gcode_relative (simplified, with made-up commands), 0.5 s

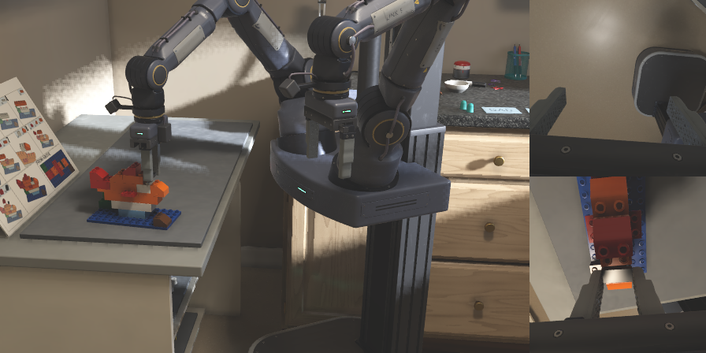R 534 18 127, 0 0 -100, -60 -80 0, 31. L 301 391 241, 0 0 -100, 0 -100 0, 110. Base. Camera 879 1396 632, -39 -86 -34, -91 41 1

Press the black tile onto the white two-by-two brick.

T1 G91 G1 X2.7 Y-1.9 Z-8.3 A-0.1 B0.1 C-0.5 S0.0
